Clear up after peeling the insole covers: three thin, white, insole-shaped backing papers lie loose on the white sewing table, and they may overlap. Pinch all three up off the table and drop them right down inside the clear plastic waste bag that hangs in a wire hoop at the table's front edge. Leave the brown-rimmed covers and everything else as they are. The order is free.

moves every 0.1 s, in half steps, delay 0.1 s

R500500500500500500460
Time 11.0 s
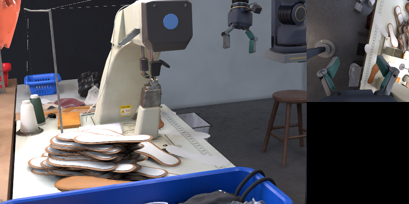C514 R569569678491592463414474456096e620464728

R492506488496502497460
R476512469489504496460
R462522450483508493500
R453534432478508491460
R450542422472508489460
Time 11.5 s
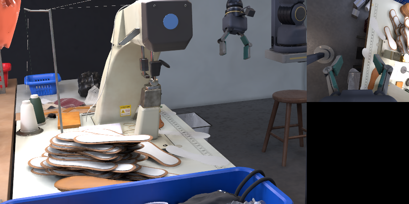C514 R562574668495588453410475463074e607467720

R451546419471508487500
R454550420472508485500
R457554421474508484500
R458556423474508484500
R460560424476508483500
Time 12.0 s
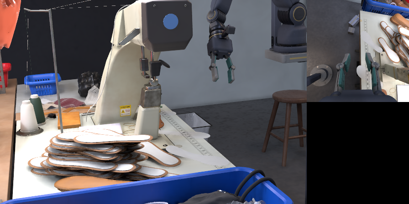C514 R550589646503574433405481476043e578483711

R462564427479510484500
R465566428481510485500
R466568430482510486500
R466572430483512488500
R467574432485514487500
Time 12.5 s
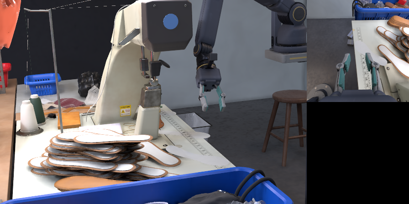C514 R540607627506561421401492487043e560509703

R469574433486514489500
R472572438488512493500
R474568443490510494500
R480554454493510495500
R486538467496508497500
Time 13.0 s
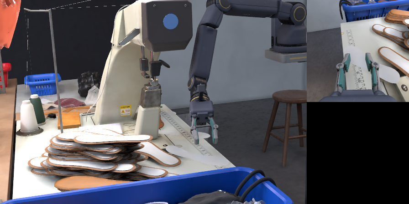C514 R533626611502552415400500497043e555535695

R491522482
R496508493
hold
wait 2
R500502500
R500506500
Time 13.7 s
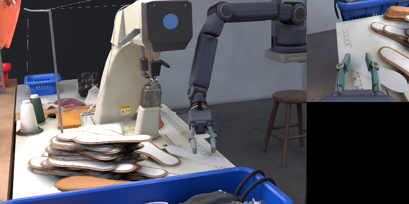C514 R532629608501552414400500499043e555539693

R501510502
R501512502497500499500
R501510502
R501510502500500500500
R500510500
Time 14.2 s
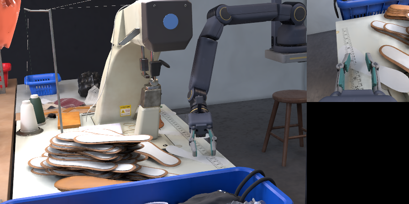C514 R532631609501551414400500499043e555542693

R500512500
R500510500
R500510500
R501516502
R501500502
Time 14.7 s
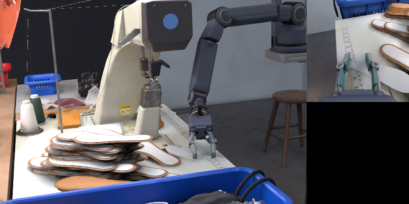C514 R531633608501550414400500499043e555544693

hold
hold
hold
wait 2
R500504500
R500506500500500500490
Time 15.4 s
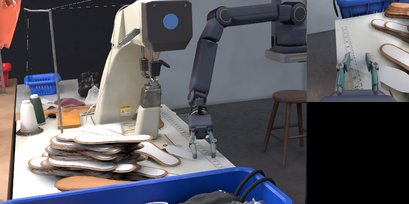C514 R532633609501551414400500499043e555543693

R500508500500500500490
R501508502500500500490
hold
hold
R501508502502500499490
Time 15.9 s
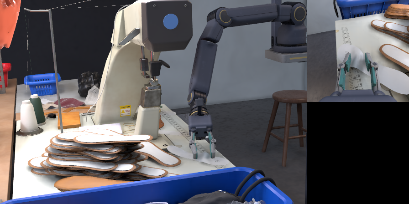C514 R531633609501550413400500499033e555543694

R501508502504500500490
R501508502504500500490
R501508502502500499490
R501508502502500499490
R503508501502500499490
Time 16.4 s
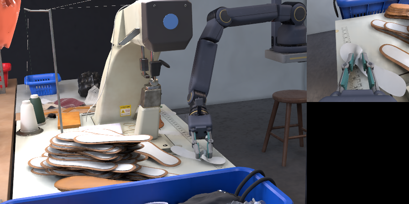C514 R531633609501550414400500499020e555543693

R503508501503500501490
R501508502503500501492
hold
hold
hold
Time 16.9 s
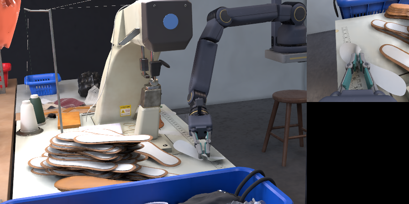C514 R531633608501550414400500499008e555543693

R502506504
R504490507
R504470513504500500500
R503450521505502502500
R504444527505502502500
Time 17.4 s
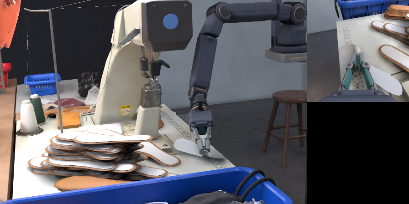C514 R532627611500553415400499500006e555535696

R504448527504500503500
R505456524503500501500
R504468518503500501500
R503480512503500501500
R502490508
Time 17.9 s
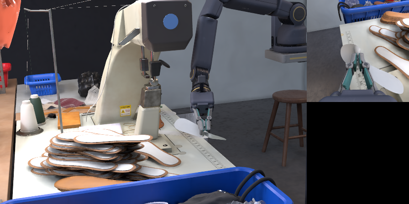C514 R533616617498555417400498500006e555522700

R500498504500500500495
hold
hold
hold
hold
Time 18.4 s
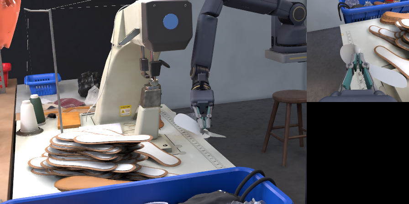C514 R533616618498555417400498500003e555522700

hold
hold
hold
hold
hold
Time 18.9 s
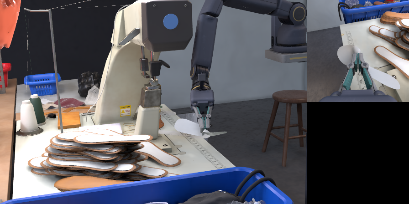C514 R533616618498555417400498500002e555522700

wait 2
R498502523504502503500
R495506549505504506500
R492508575506506508500
R492510593507506510500
R492508602509508513500
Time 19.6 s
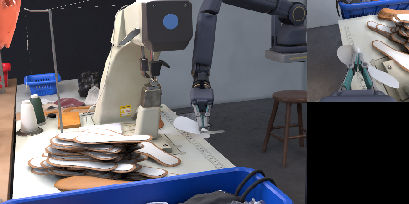C514 R532617630493558419400492504002e554517707

R491508605509510513500
R490506603507510514500
R492504602507510514500
R495504603510510515500
R493502604510510515500
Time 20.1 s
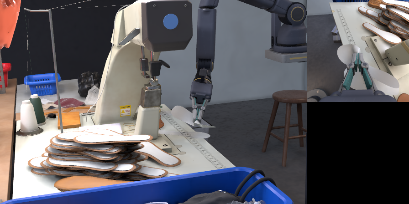C514 R530619659477562425403479512002e555510716

R493502604510510515500
R495504603510510515500
R497506604512510514500
R497506604512510514500
R499506603512510516500
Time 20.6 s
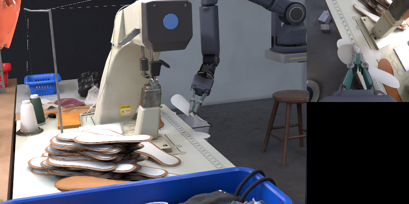C514 R529620688461565434409463518002e554508725

R499510603514510515500
R501516602516510514500
R503522601517510516500
R505530600520510517500
R506538595521510516500
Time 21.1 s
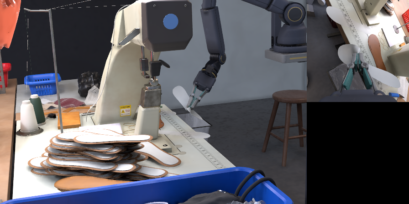C514 R529624716446566448417447520002e552514735

R509546582522512514500
R510552566521512512524
R509544545516508510500
R508532525512506507500
R503518512
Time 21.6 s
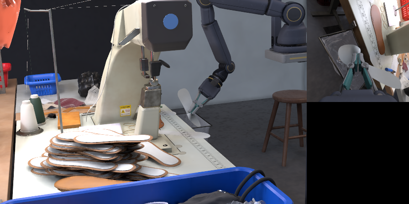C514 R532636734434566465426435516005e547529739

R501506502
hold
hold
hold
hold
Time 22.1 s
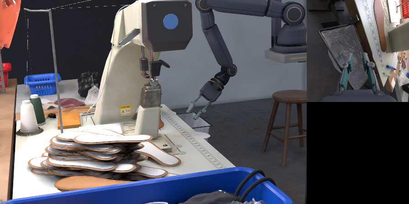C514 R532637735433567467426434515026e547530739

hold
R498490483492500497500
R498480465486498494500
R494472447479498488500
R493466432472498485516
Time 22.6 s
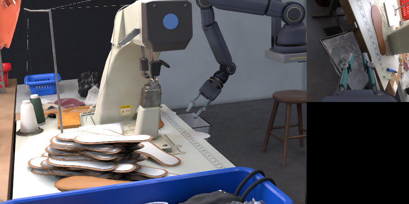C514 R531633728437566460423440521026e548525738

R489462423472498483500
R484464417471496481500
R481466411472496478500
R480470410473496477500
R477476407473496477500
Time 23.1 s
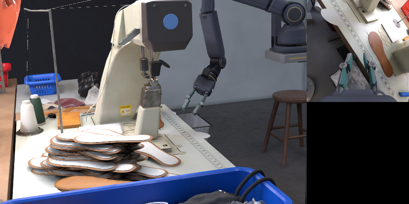C514 R527624705451564441413463532039e552513734

R476484405473498477500
R476496405475498477500
R478510406477496476500
R481524416480498478500
R484532430484498481500
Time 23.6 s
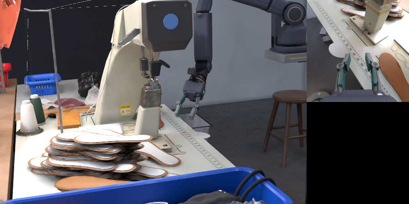C514 R521625679466558426407490535042e550518730

R488532453487500486500
R493526472491500491500
R498516487
hold
hold
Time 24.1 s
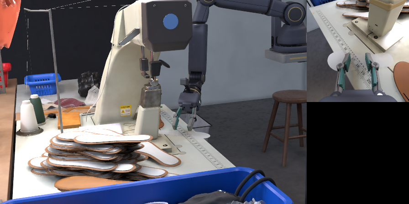C514 R519630672471556422406500535042e548526728

hold
R501502502
R501506502
R501510502
R500510500499500498500
R500510500
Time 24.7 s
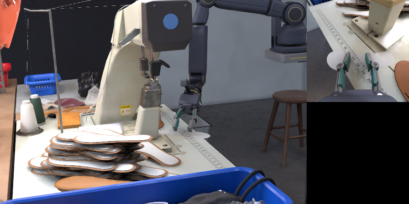C514 R519632672471555422406500535042e547528728

R500510500
R500510500
R501512502
R500500500
hold
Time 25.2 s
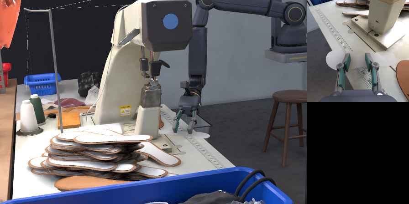C514 R519633672471555422406500535042e547529729

hold
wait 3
R501504502
R501506502500500500467
R501508502
hold
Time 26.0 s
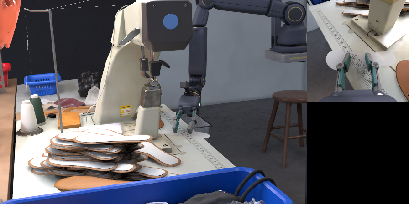C514 R519633672471555422406500535042e547529729

hold
hold
hold
hold
R503508501
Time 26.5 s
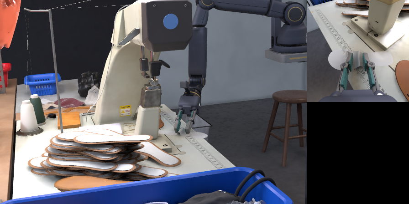C514 R519633672470554422406500535018e547529729

hold
R503508501504500498497
hold
hold
R503508501501500497509
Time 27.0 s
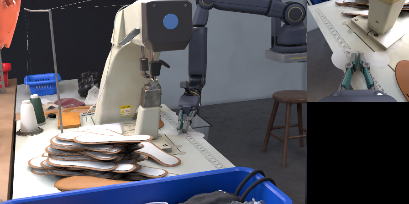C514 R519633672470555422406499535008e547529729

hold
R503504501502500499495
R504486505
R505464511501502502500
R506446517
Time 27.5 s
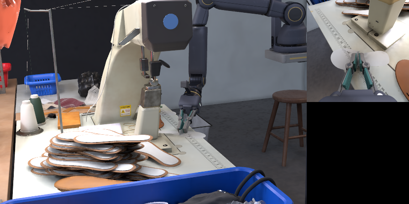C514 R519630673470555422407499536006e548525729

R508438521499504503500
R508440521
R509448518501502502500
R507464514501502502500
R505476511501502502500
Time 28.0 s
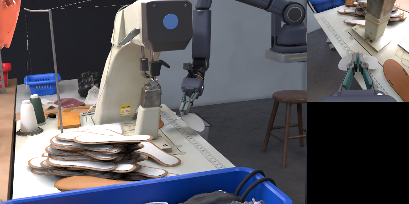C514 R522615678467555423408497538002e553510733

R503488505
hold
hold
hold
hold
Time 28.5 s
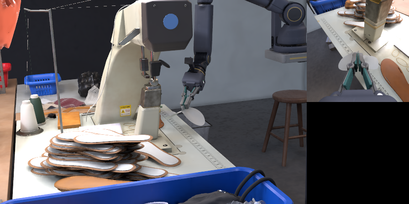C514 R522613679466555424408497539002e554509733

hold
R505504520496508497500
R510506544495516494500
R516502570494524492500
R520496586496530491500
R522494594496532491500
R521496597494532492500
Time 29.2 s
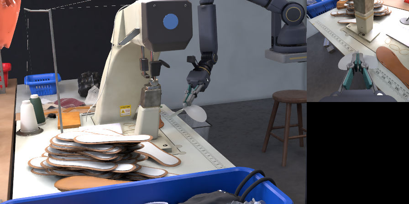C514 R526613695454554430418504557002e556508744

R519504598495534494500
R516516597495534494500
R512532592495532494500
R508548585493530495500
R502564577493528495500
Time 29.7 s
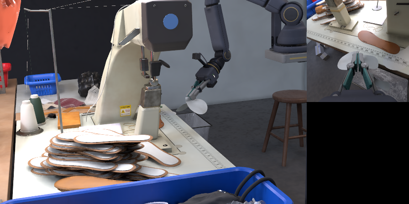C514 R530618722438554443439513578002e557515760

R498572568491526495500
R493574555491522495500
R492570542491516495524
R494554528494510496500
R495534518496508497500
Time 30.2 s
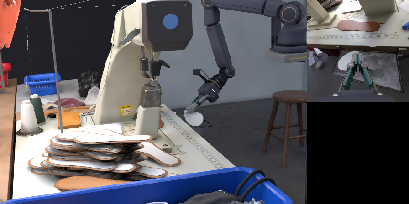C514 R529637737430552451456522587002e556535771

R497516508
hold
hold
hold
hold
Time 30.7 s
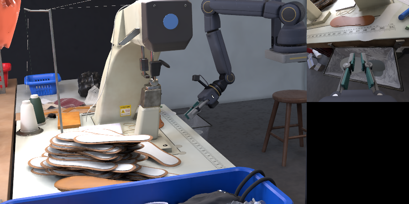C514 R529640739429552453459524588025e556537772

hold
hold
hold
R493480504501496502500
R485456505504492503500
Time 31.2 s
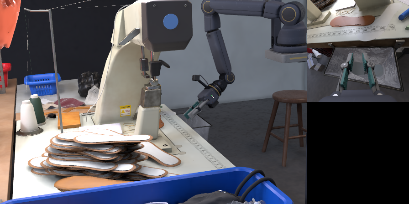C514 R528638739429551452458523588026e557535772

R473438509507488505500
R460430513512484510516
R441444516514478511500
R425464519514476511500
R414488520512474510500
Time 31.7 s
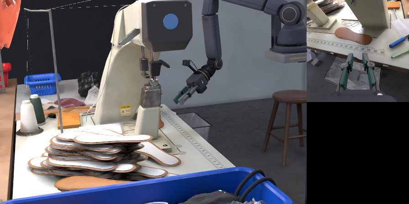C514 R515623743434552446442510581026e558520767

R411508519510474506500
R421524516509478505500
R435532514506484504500
R453530509505490502500
R471524505505494502500
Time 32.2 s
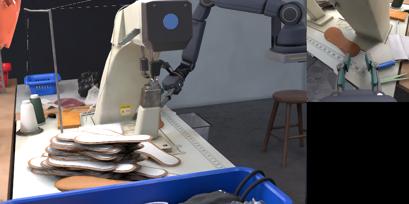C514 R495629747443553438427502568042e554530764

R487514502
hold
hold
R502502499
R502506499
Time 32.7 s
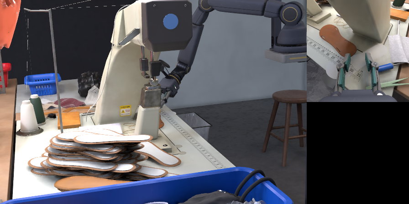C514 R494630747443554438426500568042e553533764

R502508499
R502510499503500501500
R502510499
R502510499
R500510500
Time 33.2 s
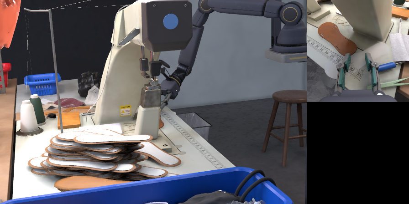C514 R494633747443554438426499568042e553534764

R500512500
R500500500
hold
hold
hold
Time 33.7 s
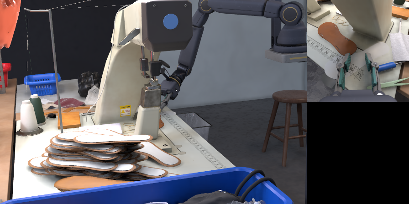C514 R494633747443554438426500568042e553534764

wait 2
R504504503
R508506507
R520508513
R528508520500500500490
R528508520502500499490
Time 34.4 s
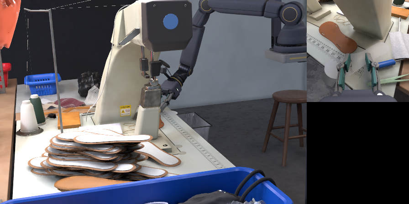C514 R497633749442553438427500568042e554534766

R521506516502500499490
hold
hold
R502508504504500498490
R502508504504500498490
